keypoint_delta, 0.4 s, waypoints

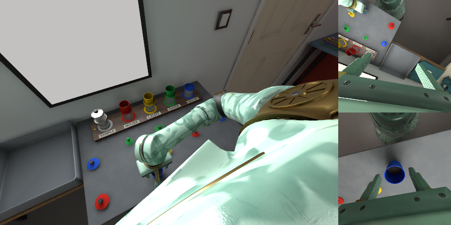R -49 573 159, 0 100 1, -89 0 -45, 67. L -342 160 89, 0 100 0, -75 0 -66, 110. Base. Head -41 52. Camera 631, 0 79 61, 100 0 0

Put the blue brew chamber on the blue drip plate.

R501513501498501498497500500 L501500500499501500499501500 B500500500 E501500
